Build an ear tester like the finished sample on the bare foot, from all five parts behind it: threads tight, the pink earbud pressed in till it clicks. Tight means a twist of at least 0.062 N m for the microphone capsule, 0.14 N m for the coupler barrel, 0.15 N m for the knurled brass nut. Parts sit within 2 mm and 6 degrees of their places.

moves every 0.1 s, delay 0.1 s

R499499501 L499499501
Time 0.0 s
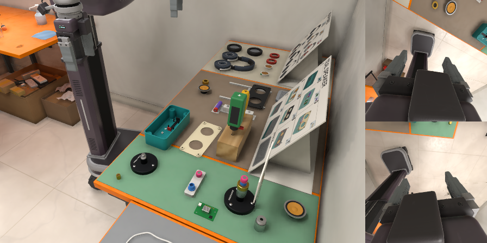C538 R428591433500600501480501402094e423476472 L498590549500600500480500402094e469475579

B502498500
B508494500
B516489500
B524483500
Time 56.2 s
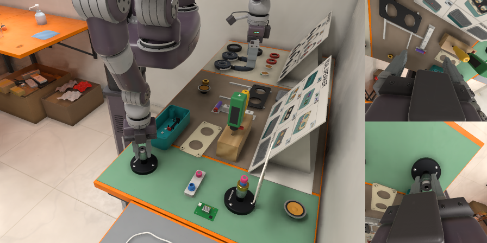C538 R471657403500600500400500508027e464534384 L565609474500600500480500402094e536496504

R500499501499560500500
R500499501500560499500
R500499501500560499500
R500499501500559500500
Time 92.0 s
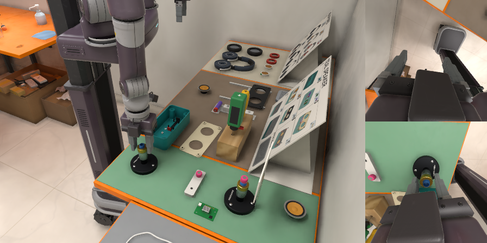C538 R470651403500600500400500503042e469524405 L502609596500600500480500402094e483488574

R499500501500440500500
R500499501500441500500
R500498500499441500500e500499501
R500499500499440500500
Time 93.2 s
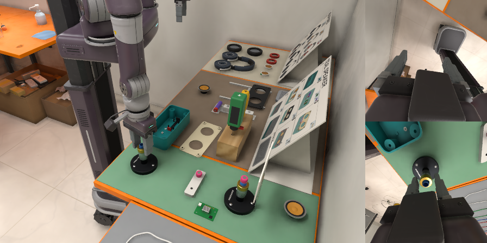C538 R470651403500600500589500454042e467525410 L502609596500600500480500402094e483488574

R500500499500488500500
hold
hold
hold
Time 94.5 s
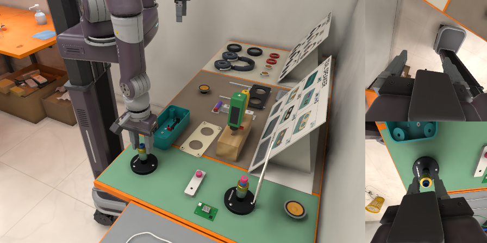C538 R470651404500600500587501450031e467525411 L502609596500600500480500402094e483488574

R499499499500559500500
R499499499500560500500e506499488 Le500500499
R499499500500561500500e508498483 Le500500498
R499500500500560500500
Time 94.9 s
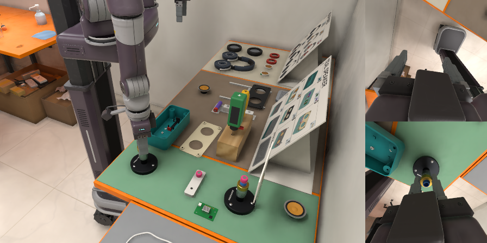C538 R470651403500600500504500400030e469524407 L502609596500600500480500402094e483488574

R499500500500559500500e502500495 Le500500499
R499500500500560499500
R499500500500560499500
R499500501500559500500
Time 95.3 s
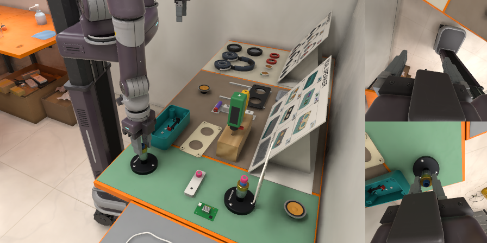C538 R470651403500600500425500434030e469524406 L502609596500600500480500402094e483488574

R499500501501560500500
R499500501501560499500
R499500501500560500500
R500500501500559500500e502500495 Le500500499
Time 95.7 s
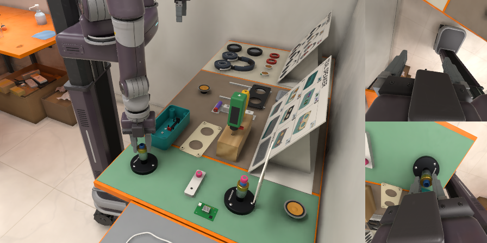C538 R470651403500600500400500507030e469524406 L502609596500600500480500402094e483488574

R500499501500559499500
R500499501500559499500
R500500501500559499500
R500500501500560500500
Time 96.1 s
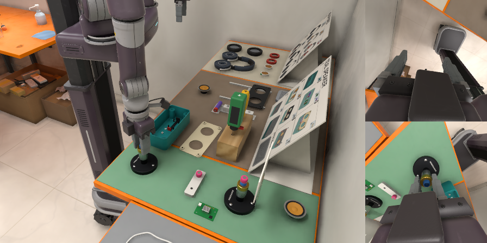C538 R470651403500600500443500582030e470524405 L502609596500600500480500402094e482488574

R501500501500559500500
R501500500500559499500
R501499500500555499500
R501499500500535500500
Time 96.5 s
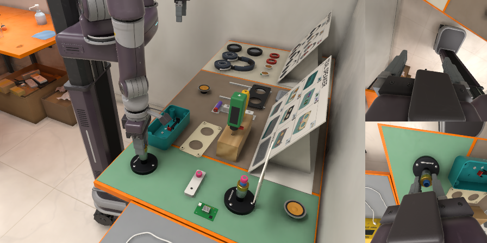C538 R470651403500600500537500593030e470524404 L502609596500600500480500402094e483488574

R501499500500513500500
hold
hold
R501499500500475500514
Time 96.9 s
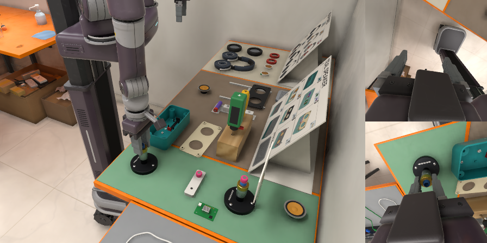C538 R470651403500600500548500588030e470524404 L502609596500600500480500402094e482488574

R501499500500450500509
R500500500500440500500
R499500500500439500500
R499499500500440500500
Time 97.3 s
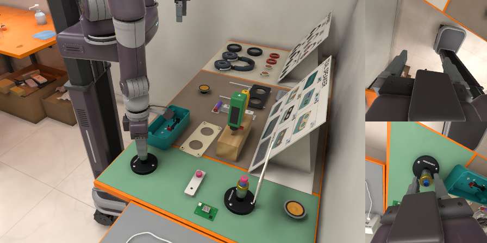C538 R470651403500600500480500598039e470524405 L502609596500600500480500402094e483488574

R500499500500440500500
R500500500500440500500e501500498 Le500500499
R499500501500441500500
R499499501500441500500
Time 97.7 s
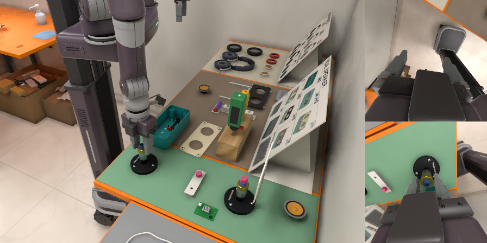C538 R470651403500600500406500534039e469524405 L502609596500600500480500402094e482488573

R500499500500441500500
R500500500500439500500
R500499500500439500500e500500501 Le500500499
R500499500499440500500
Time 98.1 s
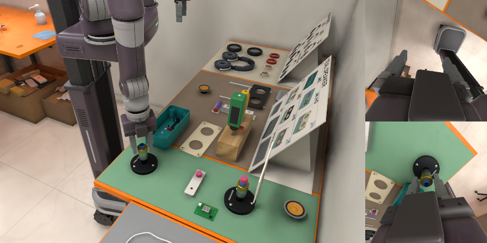C538 R470651403500600501409501458039e469524406 L502609596500600500480500402094e482488573

R500500500499440500500e500500502 Le500500499
R500499500500440500500
R499499500500440501500e500500502
R499500500499440500500
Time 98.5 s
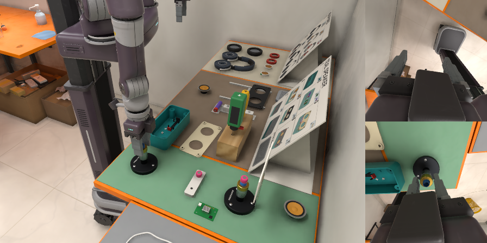C538 R470651403500600501476501403039e469524406 L502609596500600500480500402094e482488573

R500500501500440500500
R500499500500440500500
R500499500499440500500
R499499500499441500500
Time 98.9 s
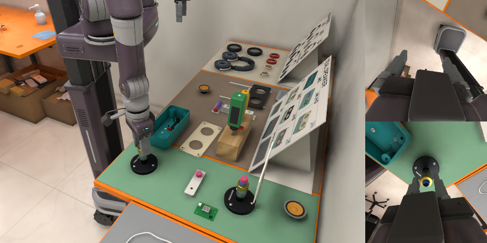C538 R470651403500600501561500421039e467525408 L502609596500600500480500402094e482488573

R499499500499445500500
R500499501500465500500
R500500500500488500500
hold
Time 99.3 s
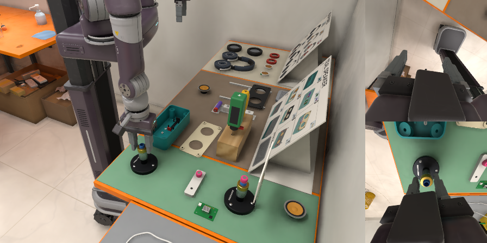C538 R470651403500600500597500474039e466525411 L502609596500600500480500402094e482488573

hold
R500499500500501500460
R500499500500505500500
R499499500500526500500
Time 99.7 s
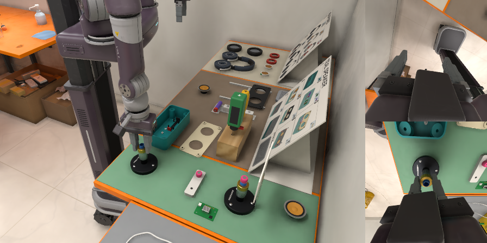C538 R470651403500600500596500473031e466525411 L502609596500600500480500402094e482488573

R499499500500548500500
R499499500500558500500
R500499500500559500500
R500499500500556500500e502499497 Le500500499
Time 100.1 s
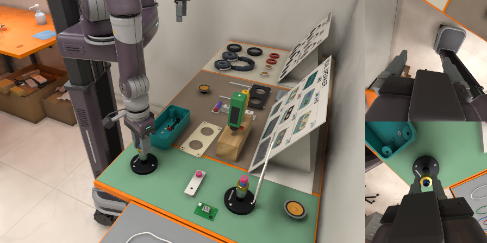C538 R470651403500600500556500417031e466525411 L502609596500600500480500402094e482488573

R499499500500553500500
R499499500500554500500
R499499500500557500500
R499499500500559500500
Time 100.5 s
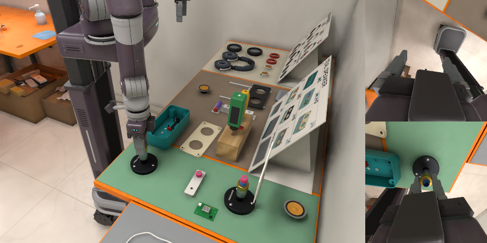C538 R470651403500600500476500403031e467525410 L502609596500600500480500402094e482488573

R499499500500559499500
R499499500500559499500
R499499500500559500500
R499499500500559500500
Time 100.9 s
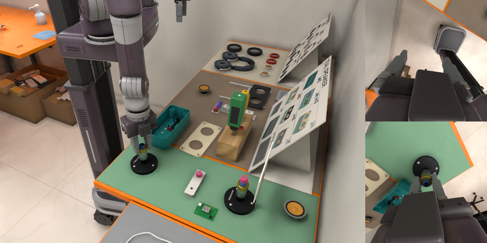C538 R470651403500600500410500457031e466525411 L502609596500600500480500402094e482488573

R499499500500559500500
R498499500500560500500
R498499500500560500500
R498499500499560500500
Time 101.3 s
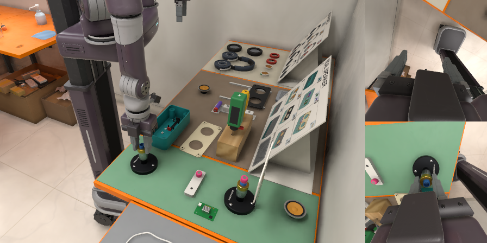C538 R470651403500600501410499545031e467525411 L502609596500600500480500402094e482488573

R498499500499558500500
R498499500500558500500
R498499500500559500500
R498499501500560500500
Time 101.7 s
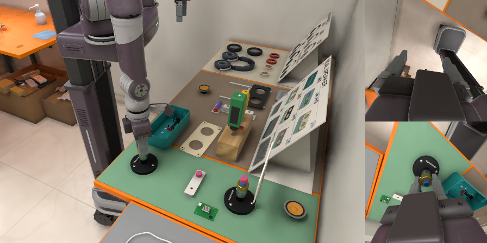C538 R470651403500600501490499599031e466525410 L502609596500600500480500402094e482488573

R498499501499558500500
R498499501500541500500
R499499500500518500500
hold
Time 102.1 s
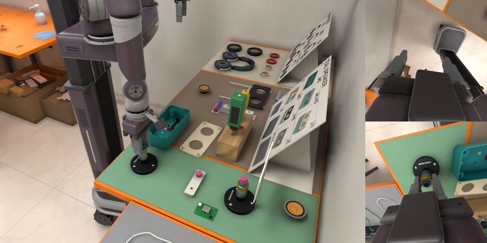C538 R470651403500600500547500588031e466525411 L502609596500600500480500402094e482488573

R499499500
R499499500500499500515
R499499500500482500509
R499499500500458500500
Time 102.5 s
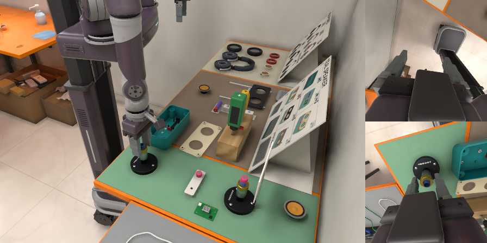C538 R470651403500600500545500589045e466525411 L502609596500600500480500402094e482488573

R500500500500443500500
R500500500500440500500
R500499500500441500500
R500499500500441500500
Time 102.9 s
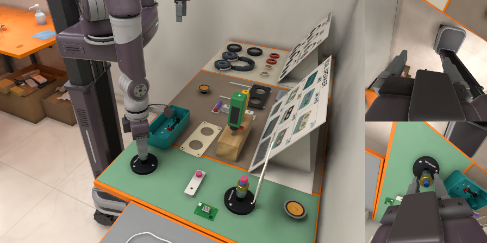C538 R470651403500600500465500594039e466525411 L502609596500600500480500402094e482488573

R500500500500440500500
R500500500500441500500
R500499501500441500500
R500499501500441500500
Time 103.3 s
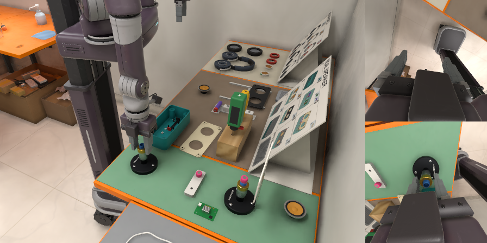C538 R470651403500600500405500531039e466525411 L502609596500600500480500402094e482488573

R500500500500441501500
R499500500500441501500
R500500500500440500500
R500499500500441500500
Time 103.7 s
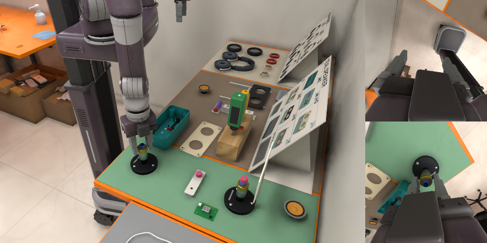C538 R470651403500600500417500444039e467525411 L502609596500600500480500402094e482488573

R500499500500441500500
R500500501500441500500
R499500500500441500500e504499493 Le500500499
R499499501500441500500e507498486 Le500500498
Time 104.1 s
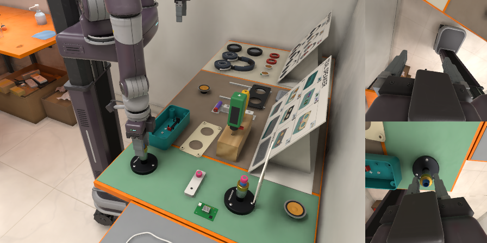C538 R470651403500600500492500400039e466525411 L502609596500600500480500402094e482488573

R500500500500441500500e508499486 Le500500498
R500500499499441500500e505500493 Le500500499
R500499500499441500500
R500499500499441500500
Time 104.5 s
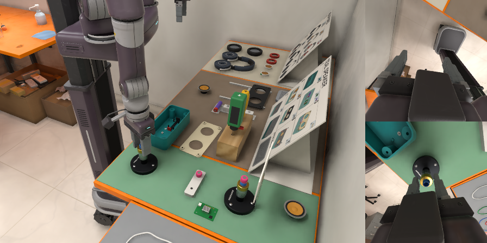C538 R470651403500600500579500439039e469524406 L502609596500600500480500402094e482488573

R500499501500458500500
R499499501500482500500
R500500500500496500500
R500500500
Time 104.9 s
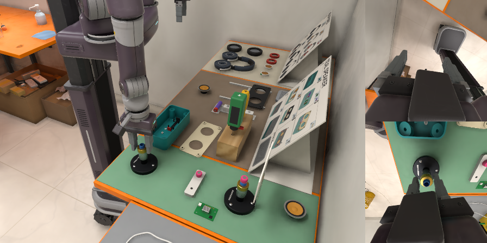C538 R470651403500600500596500473039e468524406 L502609596500600500480500402094e482488573

R500499500500501500460
R499499500
R499500500500501500500
R499500500500518500500
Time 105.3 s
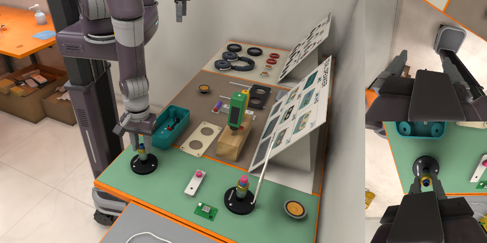C538 R470651403500600500596500472031e468524406 L502609596500600500480500402094e482488573

R499500500500542500500
R499500500500556500500
R499500500500560500500
R500500500500560500500
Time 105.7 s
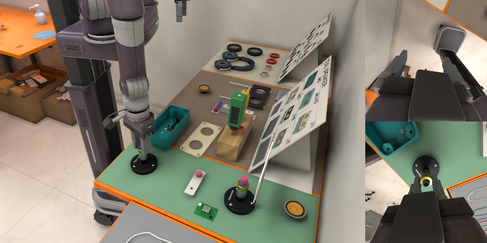C538 R470651403500600500562500422031e468524407 L502609596500600500480500402094e482488573

R500500500500561500500
R499500500500560499500
R499500500500560499500
R499500500500560500500
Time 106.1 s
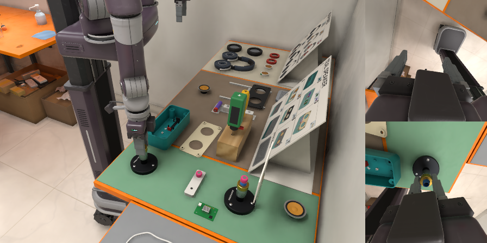C538 R470651403500600500477500403031e466525411 L502609596500600500480500402094e482488573

R499500500500559500500
R500500500500560500500
R499500500500559500500e499501500
R499500500500560499500e498501501
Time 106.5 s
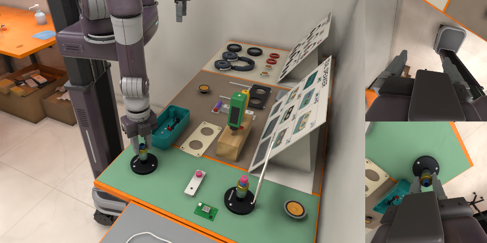C538 R470651403500600500410500457031e467525411 L502609596500600500480500402094e482488573

R499500500500560499500e499501501
R499500500500559499500e499501501
R499500500500559499500
R499500500500560499500
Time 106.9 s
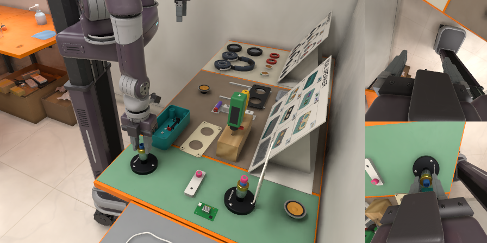C538 R470651403500600500411500545031e466525411 L502609596500600500480500402094e481489572

R499499500500559500500
R499499500500559500500
R499499500500559500500
R499499500500560500500
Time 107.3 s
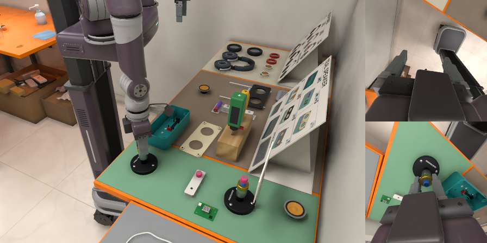C538 R470651403500600500490500600031e466525411 L502609596500600500480500402094e481489572

R500500500500559500500
R500500500499542500500e498501502 Le502499502
R499500500499518500500e508498485
Re509498483
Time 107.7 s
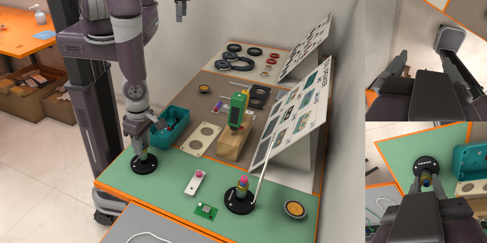C538 R470651403500600500547500588032e466525411 L502609596500600500480500402094e482488573

Re509498482
hold
hold
R500499500500501500514
R500499500500501500513
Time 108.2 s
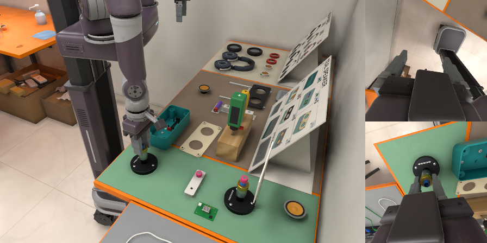C538 R470651403500600500547500588032e466525411 L502609596500600500480500402094e482488573

R500499500500500500500
R500496500500490500500
R500490500500477500500
R499485500500462500500
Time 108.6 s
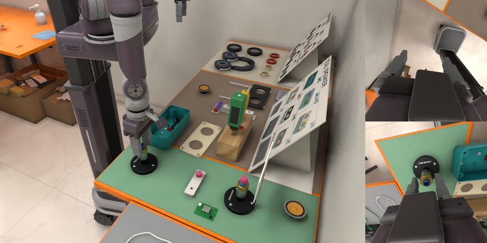C538 R470650403500600500538500592044e466524411 L502609596500600500480500402094e482488573

R499483500500450500500
R501485500500444500500
R503488499500442500500
R505491498500443501500
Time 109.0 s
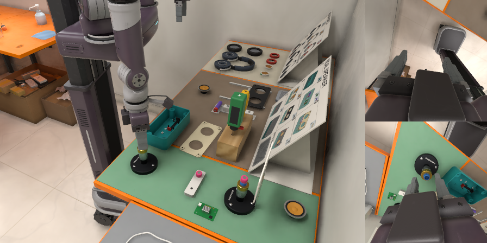C538 R471643403501600499464501593044e466518412 L502609596500600500480500402094e482488573

R508494497500443501500
R512497496500442501500
R516498496500443500500
R520500494500443500500
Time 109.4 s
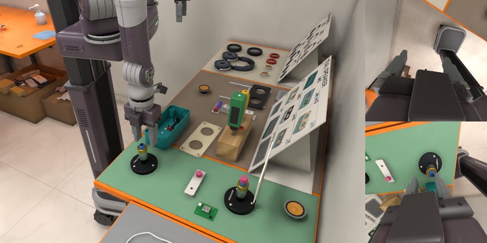C538 R476641401500600500403500523044e471515409 L502609596500600500480500402094e482488573

R525501492500442500500
R530503490500445500500
R534505489500449500500
R532505489499458500500
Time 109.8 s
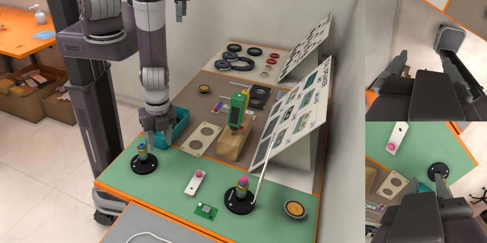C538 R488643397500600500418500443044e483516404 L502609596500600500480500402094e482488573

R527503491499471499500
R521502492500481499500
R519501493500484500500
R518501493499484500500
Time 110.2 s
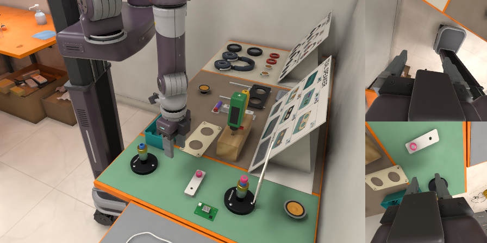C538 R497645395501600501441501419044e489518403 L502609596500600500480500402094e482488573

R519503493499483500500
R526507492499479500500
R533511490499474500500
R529515491499477500500
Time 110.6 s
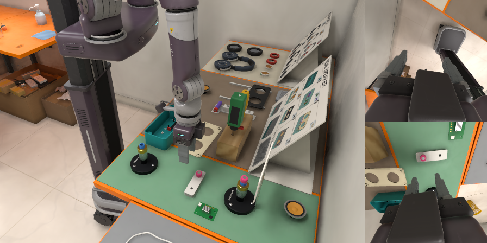C538 R507647391500600500467500405044e493522404 L502609596500600500480500402094e482488573

R519517494500483500500
R509516497500490499500
R503513499500495499500
R500510500
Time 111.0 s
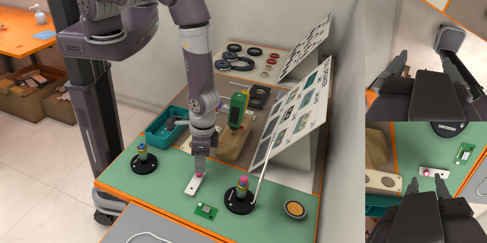C538 R515655388500600500490500400044e498532404 L502609596500600500480500402094e482488573

R500508500
R500505500
hold
hold
